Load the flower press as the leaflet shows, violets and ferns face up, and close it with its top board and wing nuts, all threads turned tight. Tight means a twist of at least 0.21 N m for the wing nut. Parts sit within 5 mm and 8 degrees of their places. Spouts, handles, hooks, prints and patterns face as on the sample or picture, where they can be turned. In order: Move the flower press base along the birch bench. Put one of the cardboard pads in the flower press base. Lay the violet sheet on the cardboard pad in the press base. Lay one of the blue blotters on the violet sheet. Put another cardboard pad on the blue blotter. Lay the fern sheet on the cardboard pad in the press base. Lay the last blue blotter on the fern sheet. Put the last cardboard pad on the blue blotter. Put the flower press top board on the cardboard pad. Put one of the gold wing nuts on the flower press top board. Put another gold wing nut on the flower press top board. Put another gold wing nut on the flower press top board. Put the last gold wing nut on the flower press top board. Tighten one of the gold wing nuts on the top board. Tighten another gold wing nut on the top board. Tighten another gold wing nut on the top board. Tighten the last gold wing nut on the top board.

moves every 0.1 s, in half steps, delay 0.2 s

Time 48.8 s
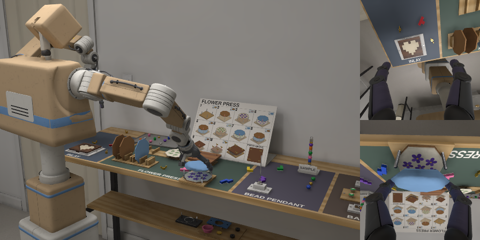C514 R518651644531579553414500551111t500436647i500564647e482562563 L387604741500600500578500437126t500575646i500426647e335519749

R498524499
R498528499500502500500
R496530500
R496528499
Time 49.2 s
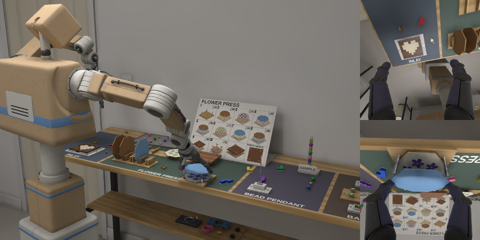C514 R518656644532579553414500551111t500436647i500564647e483564565 L387604741500600500578500437126t500575646i500426647e335519749

R497524501e510508519
R498518499501500498500
R497508501
hold
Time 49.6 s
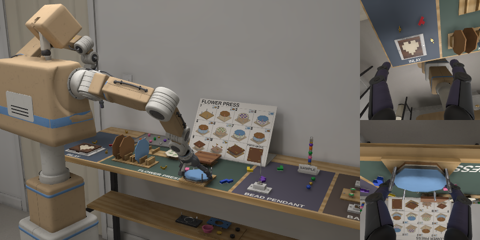C514 R518662644532579553414501552111t500436647i500564647e485566568 L387604741500600500578500437126t500575646i500426647e335519749

hold
hold
Rt500503500i500495501
Rt500499500i500500501
Rt500498500i500502500
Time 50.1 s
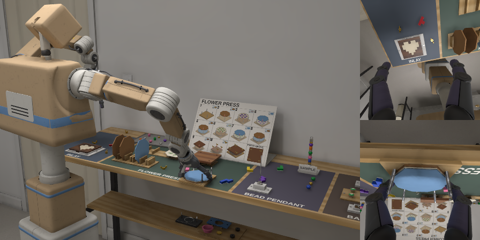C514 R518663644533578553414501552112t500435647i500564647e485567568 L387604741500600500578500437126t500575646i500426647e335519749

Rt500496500i500504500
Rt500492500i500507499
Rt500493500i500507500
Ri500504500
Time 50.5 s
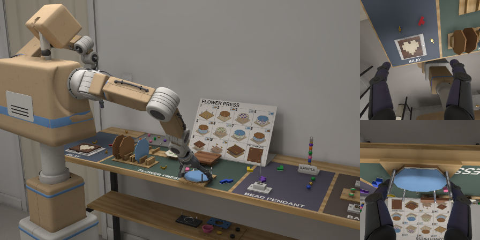C514 R518663644533579553414501552126t500428646i500571647e485567568 L387604741500600500578500437126t500575646i500426647e335519749

Ri500502500
hold
R498494499
R498484499
R496464500
R489440506502502505500
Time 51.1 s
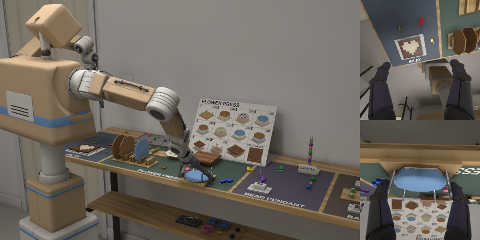C514 R518662644532579553414501552126t500426646i500574647e485566568 L387604741500600500578500437126t500575646i500426647e335519749

R476416517503506514500
R457404533504514527500
R436402550508522541500
R420420564506528552500
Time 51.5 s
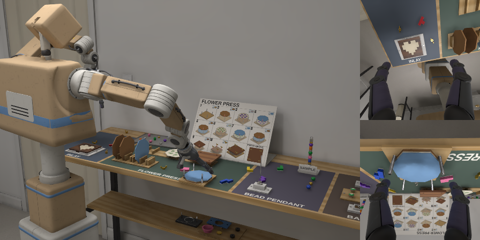C514 R514649646529580553416494555126t500426646i500574647e482561563 L387604741500600500578500437126t500575646i500426647e335519749

R407444574505532560500
R402472576502534563500
R399488579498536566500
R397494578495536564500e532506589
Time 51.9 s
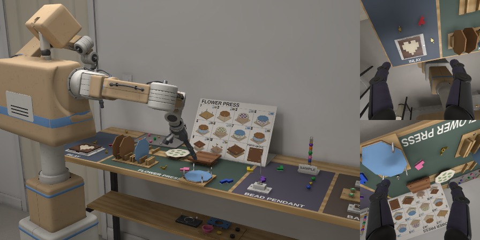C514 R497635660509584553438463569126t500426646i500574647e487561572 L387604742500600500578500437126t500575646i500426647e335519749

R400496577491536563500
R402496578486538563500
R400498575483536562500
R400498575479536560500
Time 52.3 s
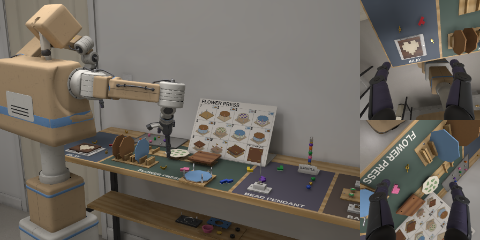C514 R473635678480585549486448584126t500426646i500574647e493563591 L387604742500600500578500437126t500575646i500426647e335519749

R402498576476534557500
R400498577471534558500
R405496575468532554500
R412502567469528548500e474526595
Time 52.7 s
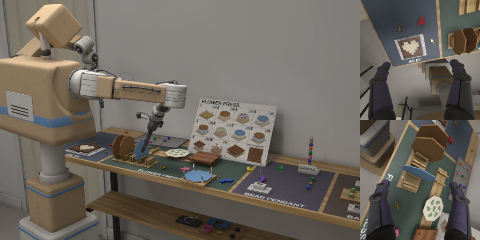C514 R455635692459580543523464590126t500426646i500574647e492569612 L387604742500600500578500437126t500575646i500426647e335519749

R427512556472522539500
R449518538481516527500
R472520517491508514500
R488518504496504505500
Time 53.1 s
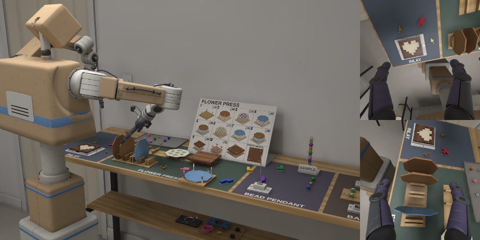C514 R438636706441573535547495588126t500426646i500574647e487574628 L387604742500600500578500437126t500575646i500426647e335519749

R496508500499502502500
R498500499
hold
hold
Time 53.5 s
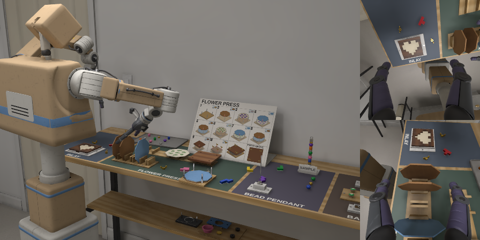C514 R435639707438571535549501587126t500426646i500574647e485576629 L387604742500600500578500437126t500575646i500426647e335519749

hold
R499498497
R501498498
hold
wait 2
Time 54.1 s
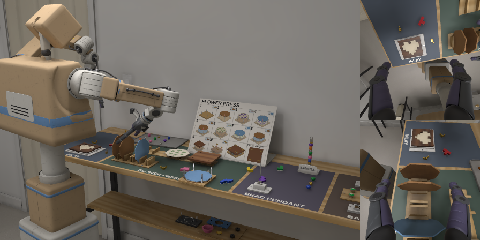C514 R436640707438571535549500587126t500426646i500574647e485576629 L387604742500600500578500437126t500575646i500426647e335519749

R496510499
R496524499
R499532497
R501532498
R499532497
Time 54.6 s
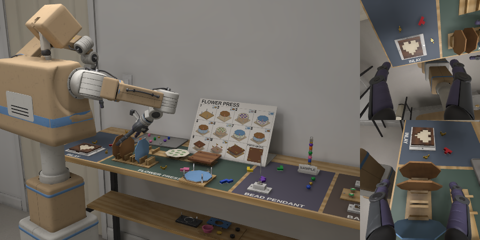C514 R435644707438571535549500587126t500426646i500574647e485579630 L387604742500600500578500437126t500575646i500426647e335519749

R498524499
R496512499
hold
hold
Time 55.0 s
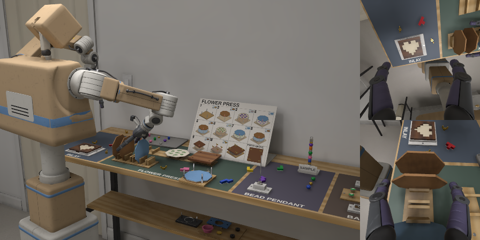C514 R436650707438571535549500587126t500426646i500574647e483581630 L387604742500600500578500437126t500575646i500426647e335519749

R499498497
Rt500505500i500494500
Rt500512500i500488500
hold
Rt500501500i500498501
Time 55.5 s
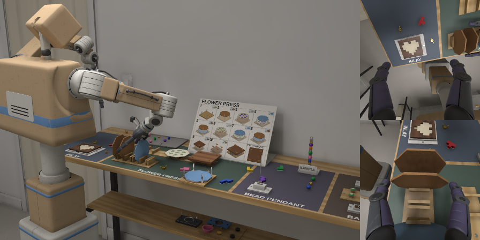C514 R436650707438571535549500587124t500429647i500570647e483582630 L387604742500600500578500437126t500575646i500426647e335519749

Rt500503502i500493503
Rt500505502i500489503
Rt500507501i500489502
Rt500507501
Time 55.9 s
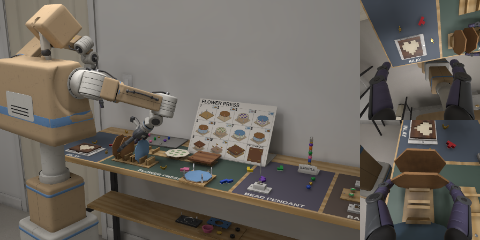C514 R436650707438571535549500587113t500434647i500564648e483582630 L387604742500600500578500437126t500575646i500426647e335519749

Rt500508501
Ri500490501
hold
hold
hold
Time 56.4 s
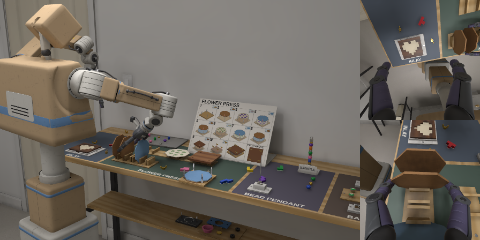C514 R436650707439571535549500587111t500436647i500564648e483582630 L387604742500600500578500437126t500575646i500426647e335519749

R498488499
R498476499
R498450499
R497426497e515460495
R499406497
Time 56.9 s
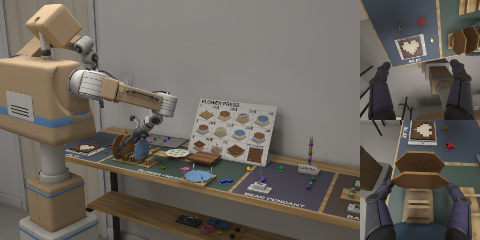C514 R436647707439571535549500587111t500436647i500564648e484579630 L387604742500600500578500437126t500575646i500426647e335519749

R498398499
R498408499
R496422499
R496450499
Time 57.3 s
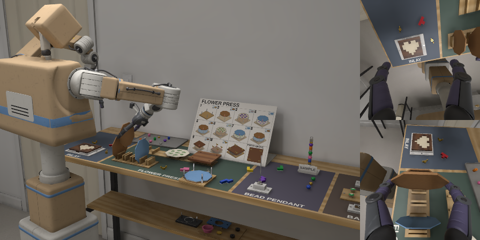C514 R436626707439571535550500587111t500436647i500564648e488570628 L387604742500600500578500437126t500575646i500426647e335519749

R498478499
R506490502503498499500
R519494507504496495500
R545498517508494490500
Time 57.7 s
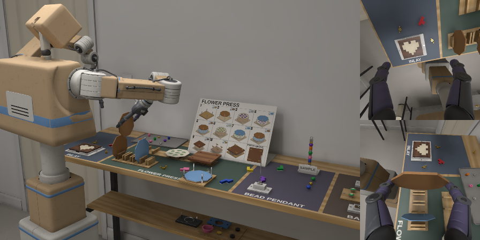C514 R436619707439571535549500587111t500436647i500564648e488566629 L387604742500600500578500437126t500575646i500426647e335519749

R570498529515492484500
R597498537520488476500
R612498539522486470500
R616496534524486466500e492460527
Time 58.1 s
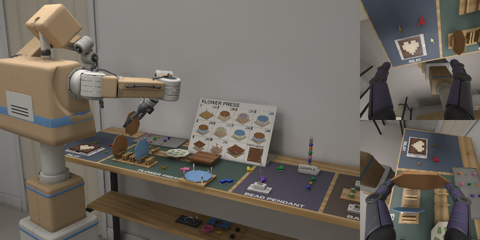C514 R448619712443573538544489589111t500436647i500564648e487562631 L387604742500600500578500437126t500575646i500426647e335519749

R615496529524484464500e487462527
R608496520523484464500e489468524
R600496513521484463500
R595496502521482461500
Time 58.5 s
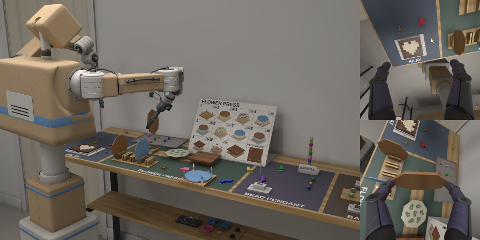C514 R475619720457578545526463589111t500436647i500564648e485554636 L387604742500600500578500437126t500575646i500426647e335519749

R586496494519482462500
R580498486517482462500
R575498477515482461500
R567496470513482460500
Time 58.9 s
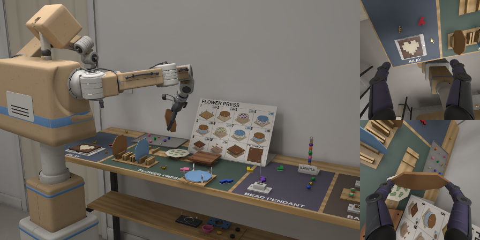C514 R493619721470581551505448585111t500436647i500564648e486551635 L387604742500600500578500437126t500575646i500426647e334519749

R560496461511482461500
R552498454511482461500
R547498445509482461500
R540496436507482460500
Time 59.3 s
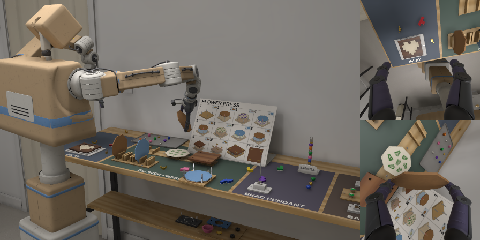C514 R508619714486582555478443579111t500436647i500564648e490550625 L387604742500600500578500437126t500575646i500426647e334519749

R534496429506482462500e513492426
R526498420504482461500e510490414
R520498414502482460500
R513502404501482460500
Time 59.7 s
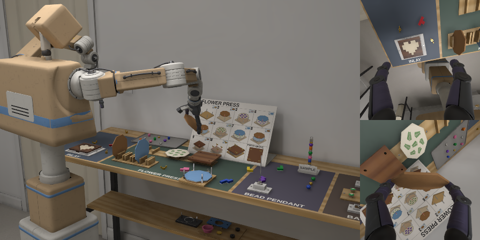C514 R518619698504580559449451570111t500436647i500564648e493548607 L387604741500600500578500437126t500575646i500426647e335519749

R508510396500482461500
R501536387498482461500
R495564380496482460500
R487586377496482460500
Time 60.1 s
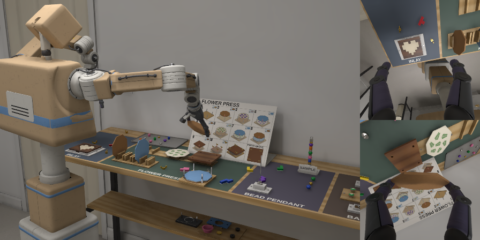C514 R521621680517577561430466563111t500436647i500564648e491552583 L387604741500600500578500437126t500575646i500426647e335519749

R483594376495484462500
R482596384493488467500
R483582406495490474500
R487554444498494484500
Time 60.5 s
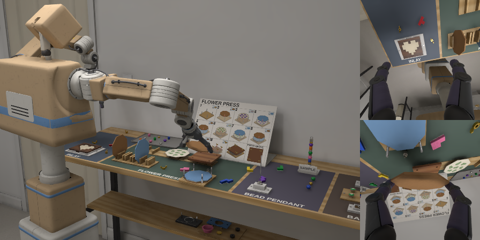C514 R519640654531573561417490555111t500436647i500564648e483560563 L387604741500600500578500437126t500575646i500426647e335519749

R492528471499496491500t500506501i500488502
R495508490500498496500
hold
hold
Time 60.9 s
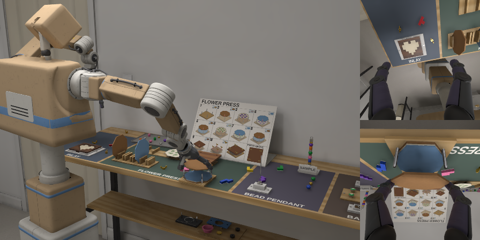C514 R517651643536571561414499551111t500435647i500564648e481562561 L387604742500600500578500437126t500575646i500426647e335520749

hold
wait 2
R497496503
hold
hold
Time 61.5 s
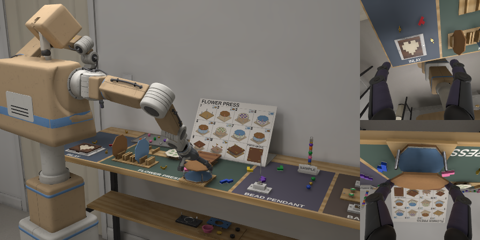C514 R517651643536570561414500551111t500435647i500563648e481562561 L387604741500600500578500437126t500575646i500426647e335519749

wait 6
R496498499
hold
hold
hold
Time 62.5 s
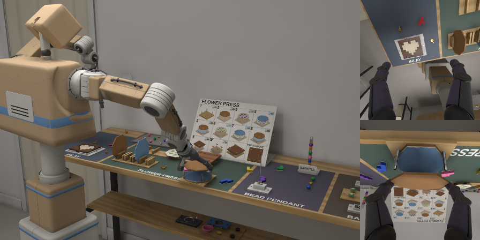C514 R517651643536570561414500551111t500435647i500563648e481562561 L387604741500600500578500437126t500575646i500426647e335519749

R496504499
R496514499
R496524499
R498526499
R498528499e510516523
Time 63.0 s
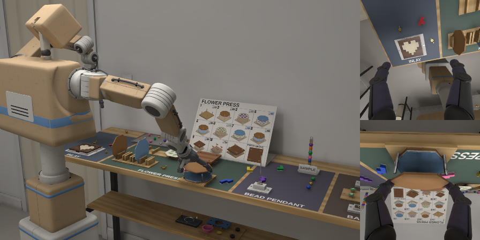C514 R517654643536571561414499551111t500435647i500563648e482563563 L387604741500600500578500437126t500575646i500426647e335519749

R496526500e508518518
R494522500e507516516
R498516499e504516512
R496508499e505508510
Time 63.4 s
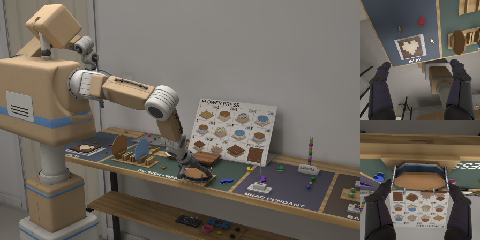C514 R517661643536570561414500551111t500435647i500563648e484566567 L387604741500600500578500437126t500575646i500426647e335520749

Re502504505
R497496501
hold
Rt500505501i500492502
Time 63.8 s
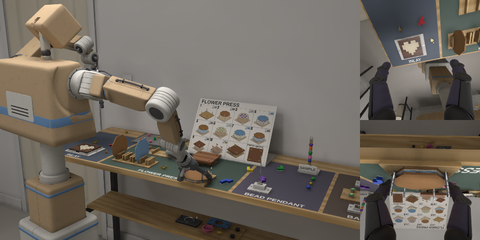C514 R517662643536570561414500551111t500435647i500563648e484567567 L387604741500600500578500437126t500575646i500426647e335520749

R498496499t500502501i500497501
Rt500499500i500501500
Rt500497500i500503500
Rt500495500i500505500
Rt500492500i500508500
Ri500506499
Rt500497499
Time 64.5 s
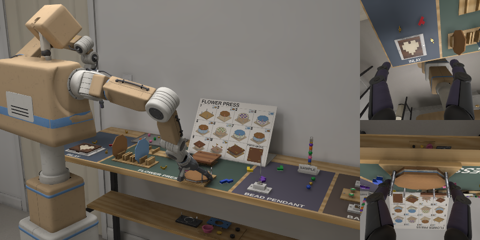C514 R517662643536570561414500551125t500428647i500570647e484567567 L387604741500600500578500437126t500575646i500426647e335520749

hold
Ri500501500
R498492499i500501500
R497474501
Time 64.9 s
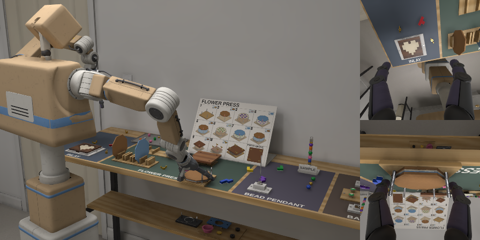C514 R517662643536570561414500551126t500426646i500573647e484567567 L387604741500600500578500437126t500575646i500426647e335520749

R496454505
R491442518497500501500
R486440535
R479456565495500502500
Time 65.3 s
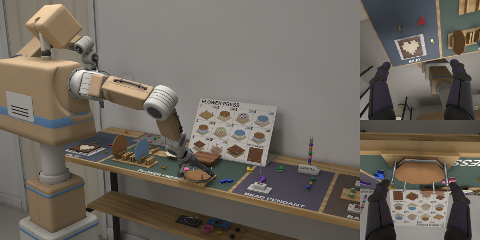C514 R516653646536571560414500552126t500425646i500574647e483564563 L387604741500600500578500437126t500575646i500426647e335520749

R472478590492500505500
R468490610489498506500
R466494617489498506500
R463496619489498506500e537500632
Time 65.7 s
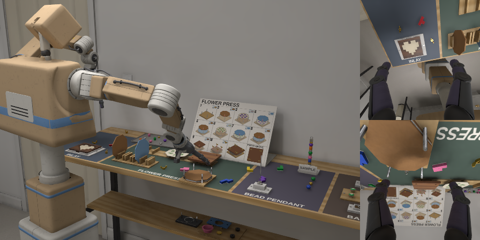C514 R512649662533575557414500551126t500425646i500574647e488564575 L387604742500600500578500437126t500575646i500426647e335520749

R462494620489498506500
R462494620490498505500
R462496620489500506500
R464496617489500506500
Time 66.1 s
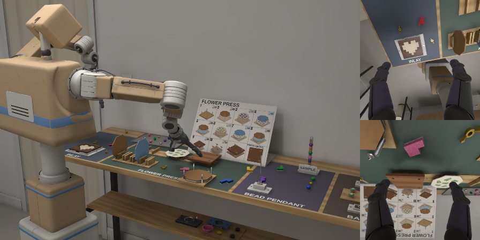C514 R504649687529581552413500550126t500425646i500574647e493565603 L387604742500600500578500437126t500575646i500426647e335519749

R463496614489498506500
R468504595490498503500
R475512572493500502500
R484518541
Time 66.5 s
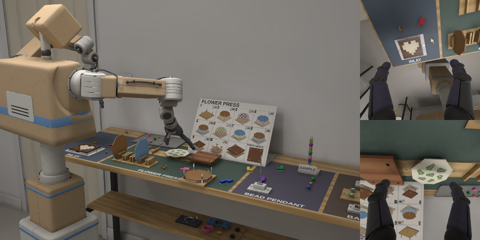C514 R498650711525586545413500549126t500425646i500574647e488566629 L387604742500600500578500437126t500575646i500426647e335519749

R491518518499500502500
R496512505
hold
hold
